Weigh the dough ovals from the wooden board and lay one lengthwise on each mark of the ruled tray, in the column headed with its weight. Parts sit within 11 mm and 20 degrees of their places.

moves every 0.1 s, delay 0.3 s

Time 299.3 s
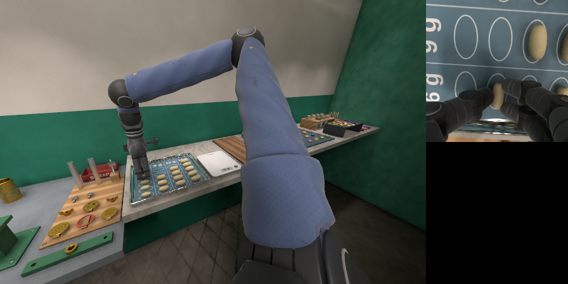C523 R420594385500600500545500411008t500485677i515515679m485515679e527474386 E444522

Rt500499500i500501500m500501500
Rt500498500i500502500m500502500
Rt500497500i500503500m500503500
hold
Rm500501500
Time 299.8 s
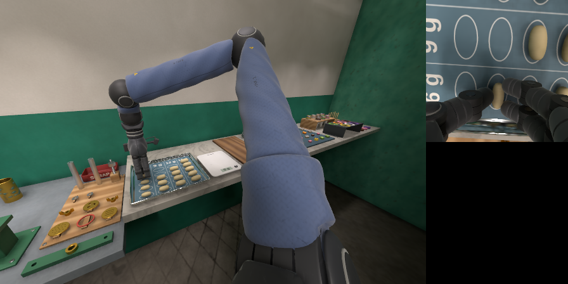C523 R420594385500600500545500411010t500483677i515516679m485517679e527474386 E444522

Ri500500499m500499499
Rt500500499
hold
hold
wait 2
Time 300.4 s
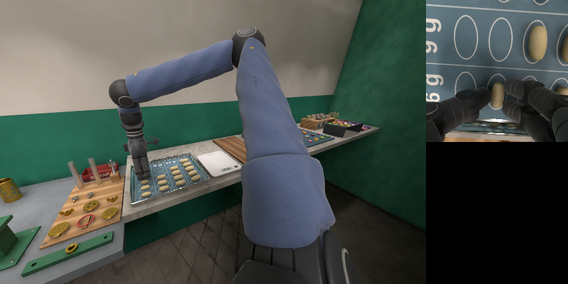C523 R420594385500600500545500411013t500481676i515517678m485517678e527474386 E444522

R501487499t500496500i500504500m500504500
R505477500500501500500
R522473505500502500500
R540477511500503500500
R550482514500504500500e551510502
R553487515500504499500e552514503
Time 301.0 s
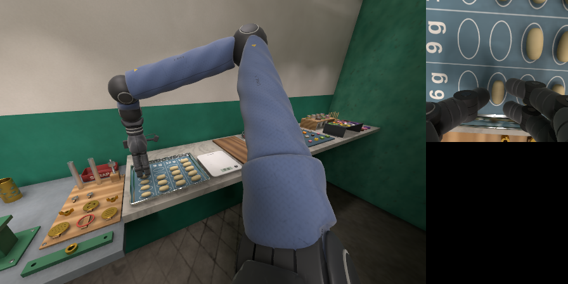C523 R425587387500600500544500410020t500478676i515521678m485520678e533471384 E444522

R554491515500504499500
R554492515500505499500
R555494515500505498500
R554495515500504498500
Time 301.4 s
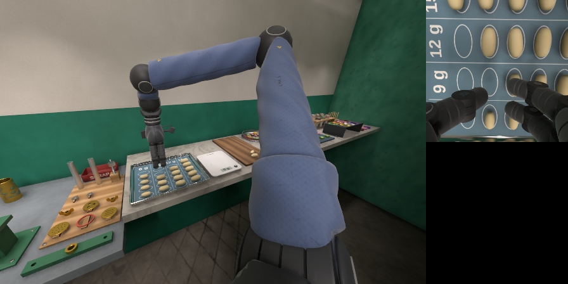C523 R446581393498600500539500408021t500478676i515521678m485521678e556476383 E444522

R549496514501503498500
R544497512501503499500
R542497512500504499500e535512491
R543498512500504498500e532501483
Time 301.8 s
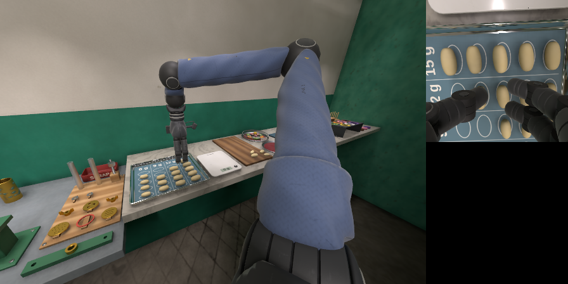C523 R468579400499600500533500406021t500477676i515521678m485521678e577485382 E444522

R544497512501503498500e531496478
R545497512501503498500e530489472
R546498513501504499500e527479464
R547498513501504499500e522470457
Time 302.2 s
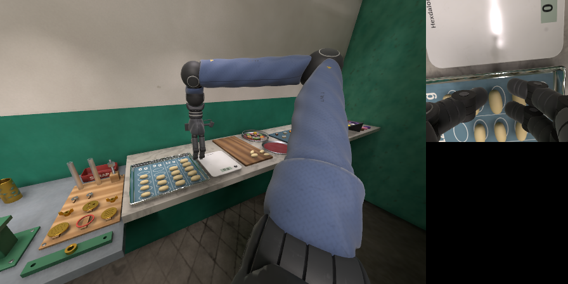C523 R486579405499600499528500404021t500477676i515521678m485521678e592488375 E444522

R551498514500504499500e517463451
R554498515500504499500e516470454
R555498516501504500500e520488466
R555500516501504500500
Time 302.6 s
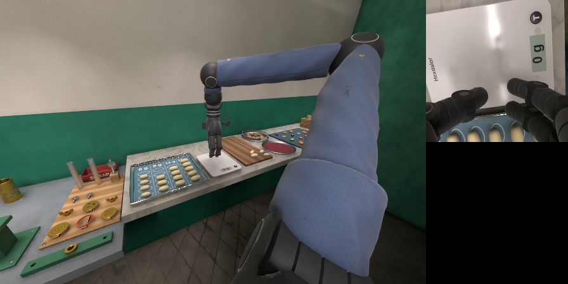C523 R504579410500600499524500403021t500477676i515521678m485521678e602476357 E444522

R555500516501504499500
R553500515501504499500
R553500515501504499500
R553501515501504499500
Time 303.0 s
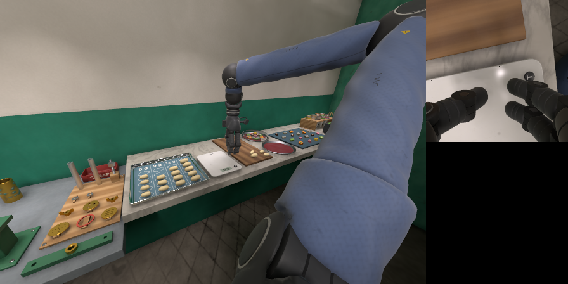C523 R530579418499600499517500401021t500477676i515521678m485521678e611474344 E444522

R553502515500504499500
R553504515500504498500
R553505516501504498500
R547507514501504499500
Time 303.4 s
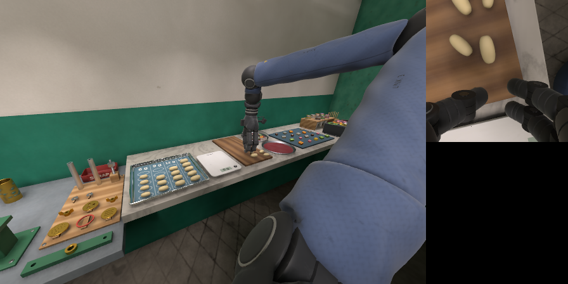C523 R553580425499600500511500401021t500477676i515521678m485521678e618475336 E444522

R536509510501503499500
R522507506
R508503503
R500499500500500499500
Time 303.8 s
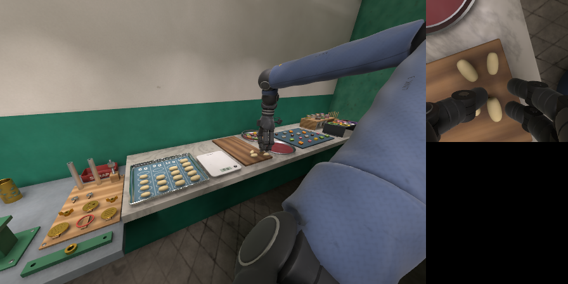C523 R572583431499600500506500400021t500477676i515521678m485521678e622476332 E444522

hold
hold
hold
hold
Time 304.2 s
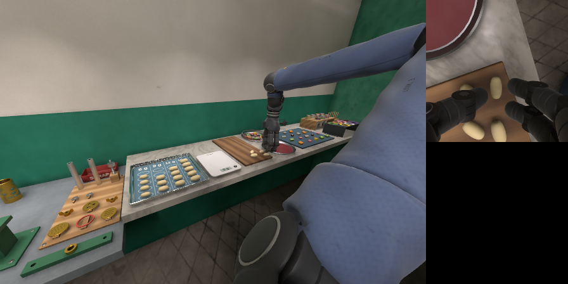C523 R576585432500600500505500400021t500477676i515521678m485521678e622477332 E444522

R499499499
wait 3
R499500500500501500500
R500502500500503500500
R501504500500504500500
R501504500501504500500
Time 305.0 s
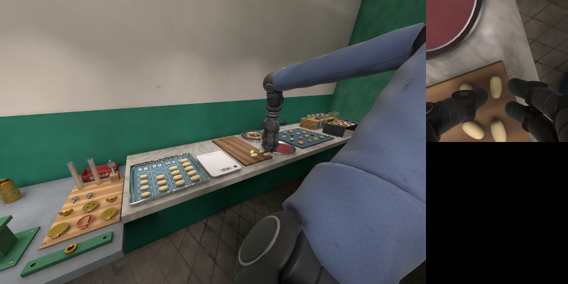C523 R576585432500600500505500400021t500477676i515521678m485521678e622477333 E444522

R500504500
R500504500500501500500
R500504499
R500504499
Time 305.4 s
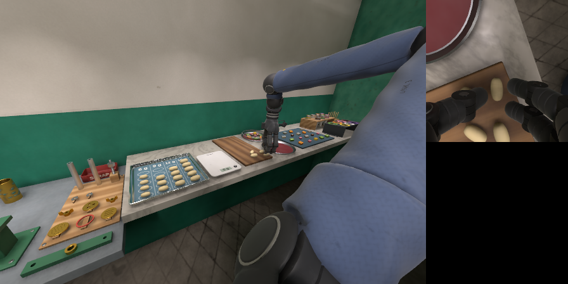C523 R576587432500600500500500400021t500477676i515521678m485521678e623478333 E444522

R500503499
R499504499
R499504499
R500504499
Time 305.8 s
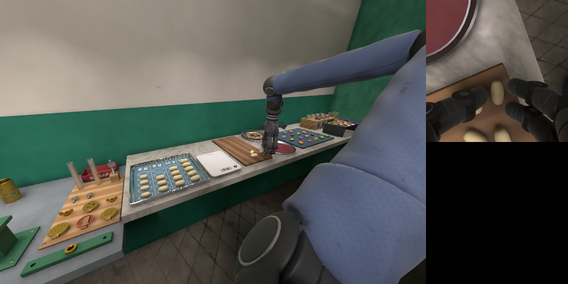C523 R576590432500600500500500400021t500477676i515521678m485521678e623479334 E444522

R500504499
R500505499
R500504499
R500498499
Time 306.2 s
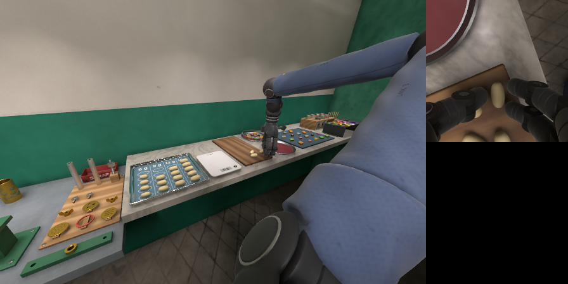C523 R576592432500600500500500400021t500477676i515521678m485521678e624481335 E444522

hold
hold
hold
hold
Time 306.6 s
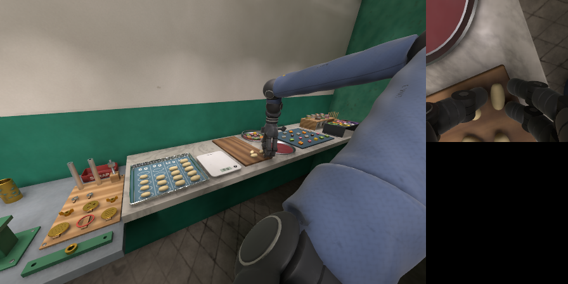C523 R576592433500600500500500400021t500477676i515521678m485521678e624481335 E444522

hold
R499499499t500504500i500495500m500496500
hold
Rt500504500i500495500m500495500
Rt500504500i500495500m500495500
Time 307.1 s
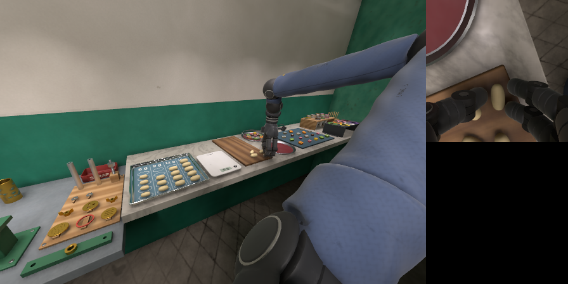C523 R576592432500600500500500400020t500478676i515521678m485520678e624481335 E444522

Rt500504500i500495500m500495500
Rt500499500i500495500m500501500
Rt500501499i500499499m500499499
Rt500504499i500498499m500497499
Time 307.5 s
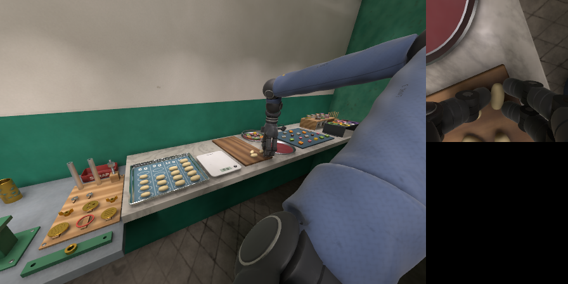C523 R576592433500600500500500400011t500482677i515515678m485516678e624481335 E444522

R500496499t500505499i500499499
R499487498
R492479497500499500500i500498499
R475477493500497500500
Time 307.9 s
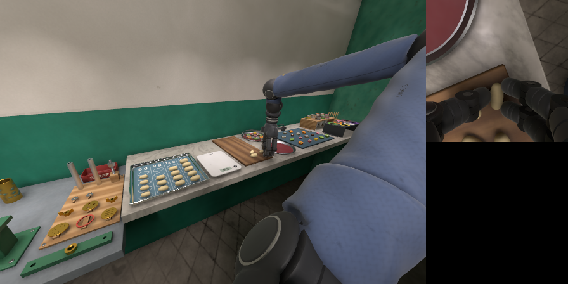C523 R576591432500600500500500400010t500483677i515514678m485515678e624480335 E444522

R460480491500496500500
R452485489500496500500
R450490488500495500500
R449493488500495501500
